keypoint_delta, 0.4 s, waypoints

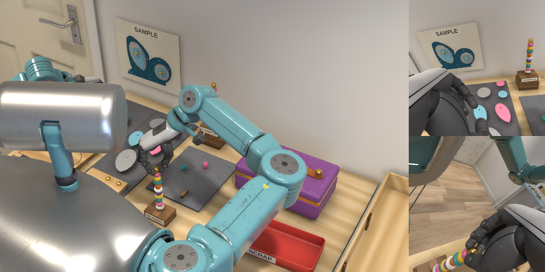R -121 853 974, 0 100 0, -100 0 -2, 4, tips 15 38 123, 23 57 125, 6 57 124. L -268 806 1161, 49 87 -9, -19 0 -98, 10, tips 18 -29 106, 18 -65 108, 6 -44 74. Base. Camera 1026, 0 61 79, 100 0 0

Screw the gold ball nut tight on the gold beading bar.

R499500499494500489510500512t503516494i498492497m500493497 L500500500t500500500i500500501m500500500 B500500500
